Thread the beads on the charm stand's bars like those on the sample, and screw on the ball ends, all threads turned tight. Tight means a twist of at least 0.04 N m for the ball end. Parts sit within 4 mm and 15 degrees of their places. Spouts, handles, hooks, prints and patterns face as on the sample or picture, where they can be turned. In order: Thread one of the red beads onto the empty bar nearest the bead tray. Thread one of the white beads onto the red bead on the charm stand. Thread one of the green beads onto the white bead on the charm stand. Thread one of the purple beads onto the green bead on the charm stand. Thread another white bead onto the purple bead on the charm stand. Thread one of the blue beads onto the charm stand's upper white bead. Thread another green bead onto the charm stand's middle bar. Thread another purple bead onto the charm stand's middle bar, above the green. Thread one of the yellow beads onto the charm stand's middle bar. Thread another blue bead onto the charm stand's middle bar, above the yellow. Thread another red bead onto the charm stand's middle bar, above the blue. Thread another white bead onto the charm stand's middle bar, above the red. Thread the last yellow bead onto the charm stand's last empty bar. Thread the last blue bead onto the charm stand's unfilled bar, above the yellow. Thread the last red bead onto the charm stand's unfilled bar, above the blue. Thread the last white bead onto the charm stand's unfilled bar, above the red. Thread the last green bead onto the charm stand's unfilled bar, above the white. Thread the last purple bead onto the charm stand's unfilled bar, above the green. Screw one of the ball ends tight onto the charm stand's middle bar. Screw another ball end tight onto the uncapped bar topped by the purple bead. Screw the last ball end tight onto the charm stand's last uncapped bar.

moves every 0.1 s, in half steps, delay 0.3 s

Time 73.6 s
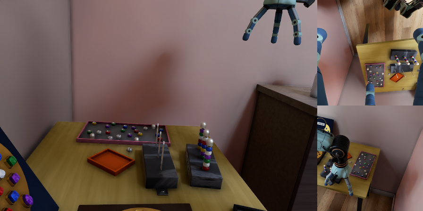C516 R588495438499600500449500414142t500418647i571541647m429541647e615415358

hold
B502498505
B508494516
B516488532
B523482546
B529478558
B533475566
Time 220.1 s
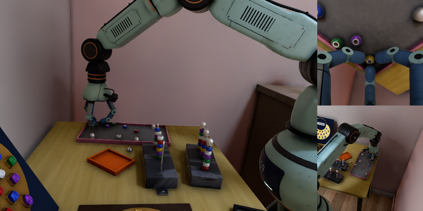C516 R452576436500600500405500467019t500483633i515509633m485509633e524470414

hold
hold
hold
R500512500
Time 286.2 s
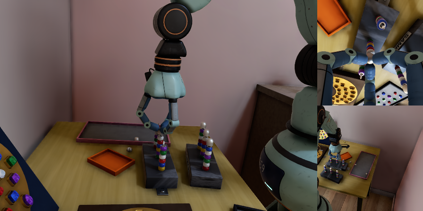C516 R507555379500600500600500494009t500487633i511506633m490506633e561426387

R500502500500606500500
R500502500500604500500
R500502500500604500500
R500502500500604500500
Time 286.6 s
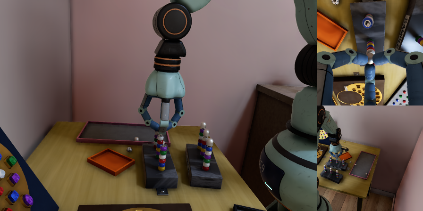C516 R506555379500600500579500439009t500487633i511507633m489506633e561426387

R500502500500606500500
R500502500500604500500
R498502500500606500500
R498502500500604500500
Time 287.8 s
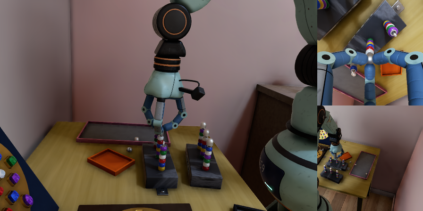C516 R506555379500600500401500487009t500487633i511507633m489506633e561426387

R500502502500602500500
R500502502500604502500
R500502502502604501500
R500502502500602500500
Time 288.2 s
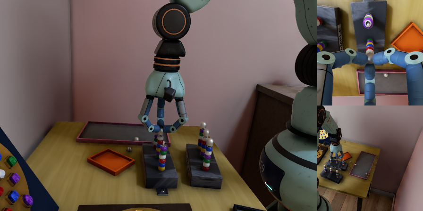C516 R506555379500600500420501560009t500487633i511506633m490506633e561426387

R500502502500602500500
R500502500500604500500
R500502500500604500500
R500502500500602500500
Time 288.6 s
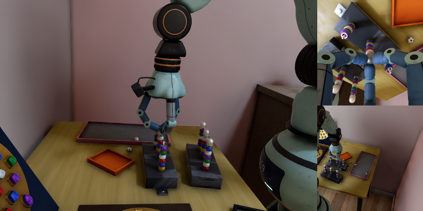C516 R507555379500600500486500599009t500487633i511506633m489505633e561426387

R500502500502602500500
R500502500502602500500
R500502500500596502500
R500502500500560502500
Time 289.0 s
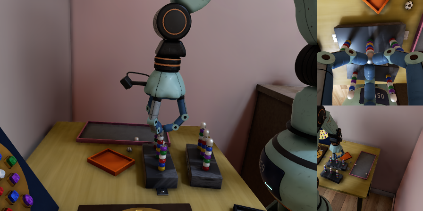C516 R507555379500600499560500580009t500487633i511506633m489505633e561426387

hold
hold
hold
Rt500503498i496497497m504498497
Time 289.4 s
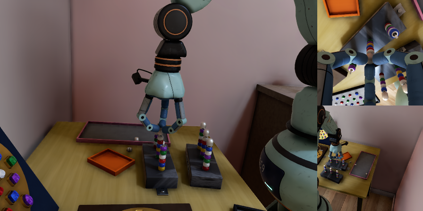C516 R507555379499600500593501536009t500487633i511507633m489505633e561426387

Rt500499500i499500500m501500500
Rt500498500i502501500m498501500
Rt500496500i503502500m497502500
Rt500497500
hold
Rm499501500
hold
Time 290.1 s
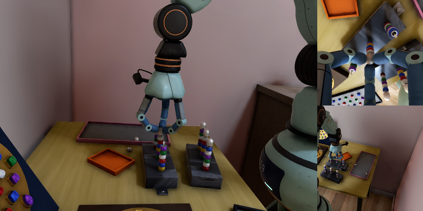C516 R506555379499600500593500536015t500484633i513508633m487507633e561426387

R500500500500478498500
R500500500500436498500
R500500500500406500500
R500500500500398500500
R500500500500396500500
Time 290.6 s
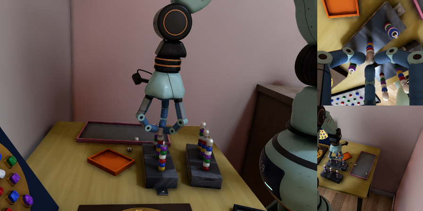C516 R507555379500600500587500548016t500484633i514508633m486508633e561426387

R500500500500396500500
R500500500500398498500
R500500500500398498500
R500500500498396500500
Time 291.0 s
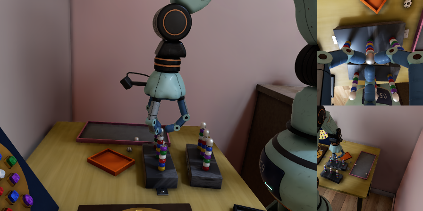C516 R507555379500600500529500596016t500484633i514508633m486508633e561426387

R500500500498396500500
R500500500500396500500
R500500500500398498500
R500500500500396498500
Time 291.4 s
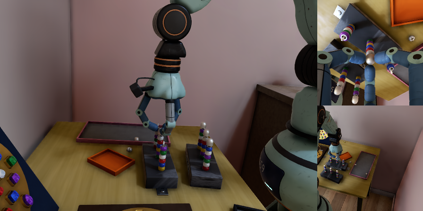C516 R507555379500600500445500583016t500484633i514508633m486508633e561426387

R498500500500396500500
R500500500500396500500
R500500500500396500500
R500500500500398500500
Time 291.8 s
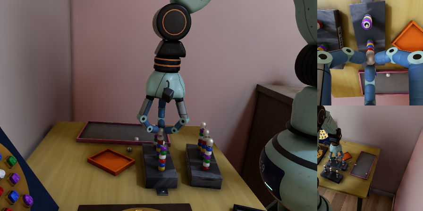C516 R507555379500600500405500530016t500484633i514508633m486508633e561426387

R500500500500396498500
R500500500500396498500
R500500500500396500500
R500500500500396500500
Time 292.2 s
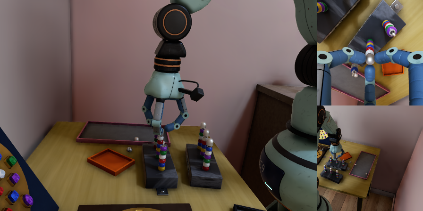C516 R507555379500600500411500454016t500484633i514508633m486508633e561426387

R500500500500398500500
R500500500500396500500
R500500500500398500500
R500500500500398498500
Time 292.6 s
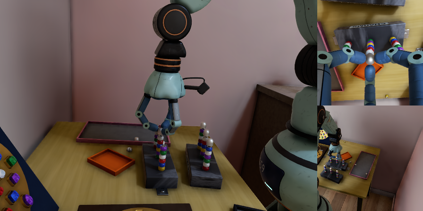C516 R507555379500600500470500405016t500484633i514508633m486508633e561426387

R500500500500396498500
R498500500500396500500
R500500500500398500500
R500500500500396500500
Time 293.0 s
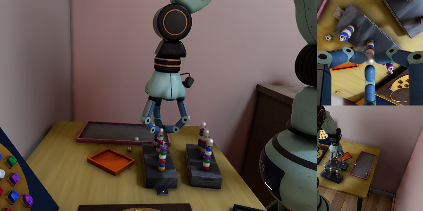C516 R506555379500600500545500411017t500484633i514508633m486508633e561426387

R500500500500398500500
R500502500500420500500
R500504500500462500500
R500504500
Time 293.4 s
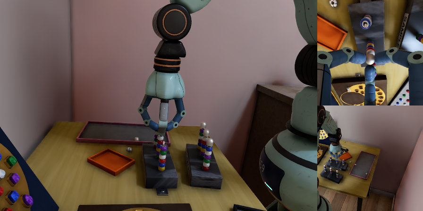C516 R506555379500600500595500469017t500484633i514508633m486508633e561426387

hold
hold
Rt500505500i495497500m504498500
hold
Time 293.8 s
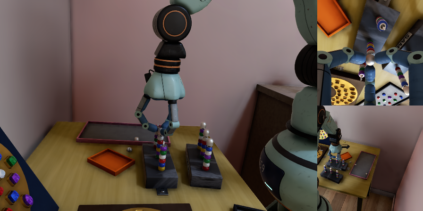C516 R506556379500600500600500495016t500484633i514508633m486508633e560426387

Rt500505500m504498500
Rt500500499i499499499m501500500
Rt500503498i495497496m504498497
R500502500t500506495i491495492m508495493
Rt500508494i488493490m511494491
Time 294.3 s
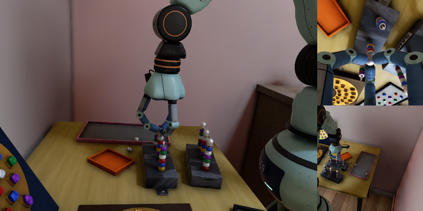C516 R506556379500600500600500494009t500487632i511506633m489506633e560426387

Rt500506496i491494493m509495493
Rt500505497i492495495m508496495
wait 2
R500500500500546500500m508495494
R500500500500592500500
R500500500500608500500t500506496i491495494
R500500500500610500500i490495493m509494493
R500500500500610500500t500507495i489494492m510494492
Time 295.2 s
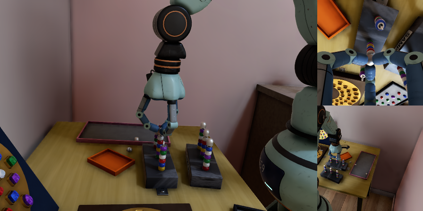C516 R506556379500600500596500471009t500487632i511506633m489506633e560426387

R500500498500610500500t500508495
R498500499500610502500
R498500499500610502500
R498500499500612500500
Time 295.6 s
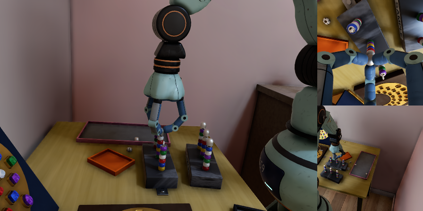C516 R506556379500600500543500410009t500487632i511506633m489506633e560426387

R498500500500612500500
R498500500500610500500
R498500499500610500500
R498500499500610500500
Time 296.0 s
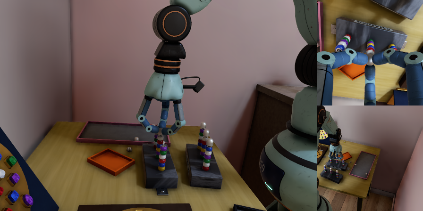C516 R506556379500600500462500407009t500487633i511506633m489506633e560426387

R498500500500612502500
R498500500500610502500
R498500500500610500500
R498500500500612500500m511493491
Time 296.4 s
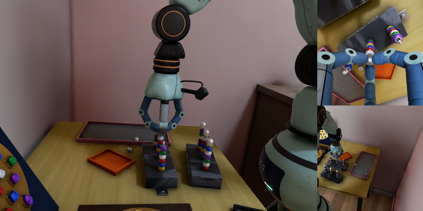C516 R506556379501600500406500466009t500487633i511506633m489506633e560426387

R498500500502612501500
R498500500502610501500
R498500500500610502500
R498500500500612500500
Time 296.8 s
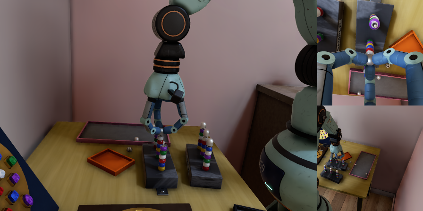C516 R506556379500600500412500547009t500487633i511506633m489506633e560426387

R498500500500610500500
R498500500500610502500
R500502500500612502500
R500502500500612500500i486499492m509490491
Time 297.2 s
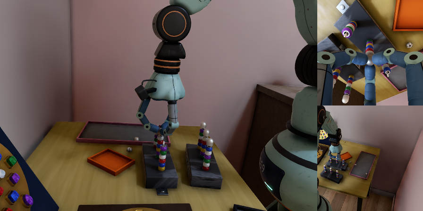C516 R506556379501600500475500597009t500487633i512505633m490507633e560426387

R498500500500496500500i485501492m507487491
hold
hold
R502502500i489500493
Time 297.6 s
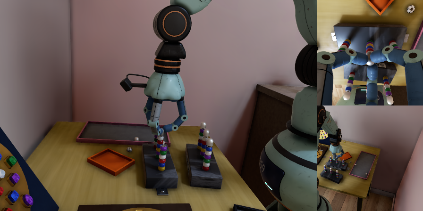C516 R506556379500600499546501589010t500487632i513502633m491510633e560426387

hold
hold
R502502500500516500500m509487490
R502502500500538500500
R502502501500550500500i488501493m509486489
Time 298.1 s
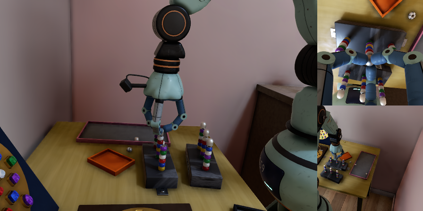C516 R506556379500600500525500597009t500487633i510504633m489509633e560426387

R502502501500554500500
R502502501500554500500
R502502501500554500500
R502502501500540500500i486504493m508486490
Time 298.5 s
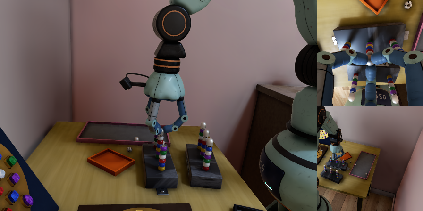C516 R506556379500600500555501584009t500487633i512504633m489508633e560426387

R502502500
hold
Rt500508494i489500494
Rt500507495i491498495m509489491
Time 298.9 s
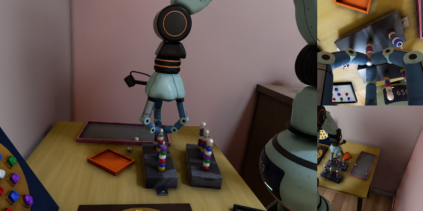C516 R506556379499600500575501566009t500487633i510507633m490509632e560426387

Rt500503498i496499498m504495497
R502500500t500499500i501500500m499500500
Rt500497500i502501500m498501500
Rt500497500i503502500m497502500
hold
Ri502502500m499501500
Ri502500500m499499500
R498498500t500499500i503500500m498499500
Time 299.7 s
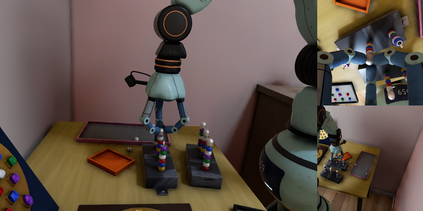C516 R507556379499600500575501566015t500484633i512508633m488510632e561426387

R498494500
R500488500m498500500
R500484500m499500500
R500480500
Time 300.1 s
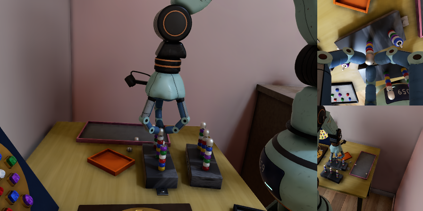C516 R506555379500600500575501566017t500483633i514509633m486509632e561426387

R500484500500470500500
R500492500500428500500
R500496500500406500500
R500496500500400500500
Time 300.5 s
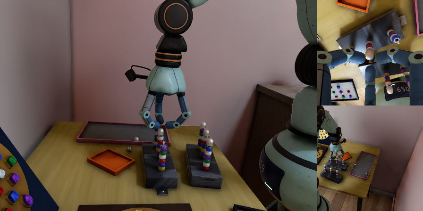C516 R507552379499600500569501572019t500483633i515509633m485509633e564424388

R500498500500398498500
R500498500500400498500
R498498500500400500500
R498496500500398500500
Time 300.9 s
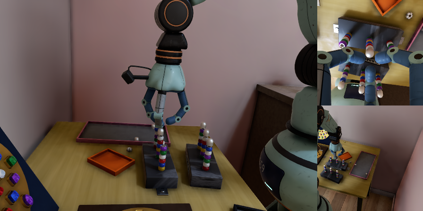C516 R507551379500600499502501600019t500483633i515509633m485509633e564424388

R500496500500398500500
R500498500500400500500
R500498500500398500500
R500498500500398498500
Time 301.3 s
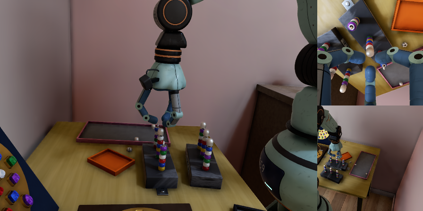C516 R507550379500600500432500574019t500483633i515509633m485509633e564424388

R500498500500398498500
R500498500500400500500
R500498500500398500500
R500498500500398498500
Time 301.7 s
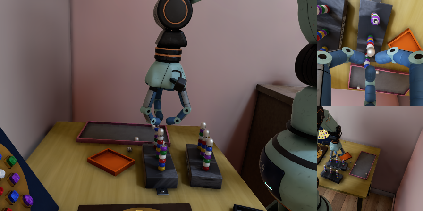C516 R507550379500600500400500506019t500483633i515509633m485509633e564424388

R500496500500398498500
R500496500500400500500
R500498500500400500500
R500498500500400498500
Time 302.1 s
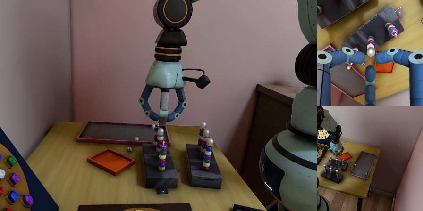C516 R506549379501600500424501435019t500483633i515509633m485509633e565424388

R500498500500430498500
R500500500500470500500
hold
hold
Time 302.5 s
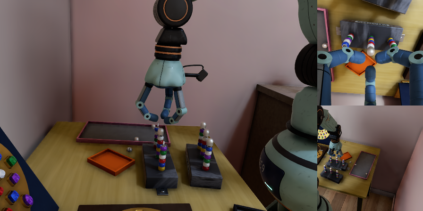C516 R506549379501600500481500402019t500483633i515509633m485509633e565424388

R499500521500490500500
R498502544502480500500
R496504561504472499500
R495506571504466499500
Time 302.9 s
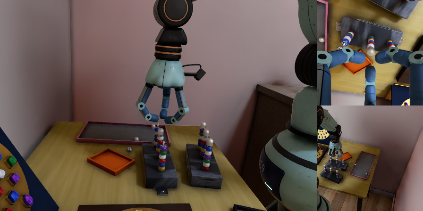C516 R506549381500600501487501401019t500483633i515509633m485509633e565423388

R494510576504466499500
R493514574504466499500
R495518571506464499500
R495522571506464499500
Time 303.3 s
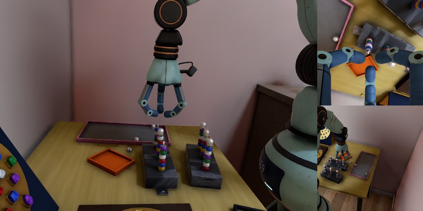C516 R505550396500600503511503401019t500483633i515509633m485509633e564424392

R495526571506464499500
R495530571506464499500
R496534569504464499500
R496538567503464497500
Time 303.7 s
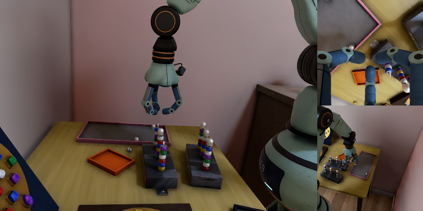C516 R504555412500600506537506407019t500483633i515509633m485509633e559427397

R496540567505464497500
R493538565506464499500
R496540567505464497500
R495540565505466497500
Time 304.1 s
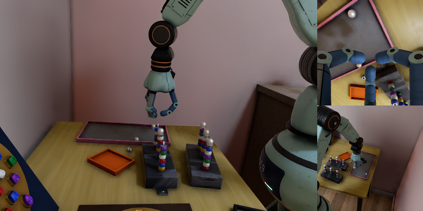C516 R503563427500600509561507421019t500483633i515509633m485509633e553432404

R498536550503474497500
R498530533504482499500
R500518516502490500500
hold
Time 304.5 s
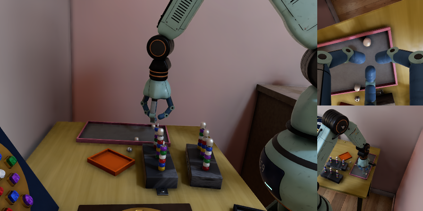C516 R502572440500599512579507439019t500483633i515509633m485509633e547439411

hold
hold
R498510500
R496520501
R496522501
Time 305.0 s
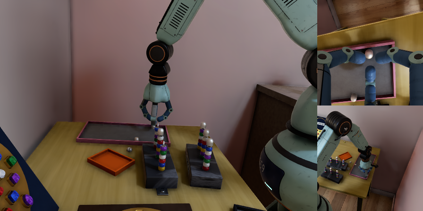C516 R502574442500599512581507442019t500483633i515509633m485509633e545440413

R500518500
hold
R500502498
hold
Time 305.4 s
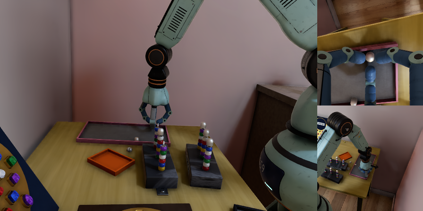C516 R502578443500599513581507442019t500483633i515509633m485509633e543443414

R500500500t500505500i496497500m504497500
hold
Rt500505500i495497500m504497500
Rt500505500i495498500m504497500
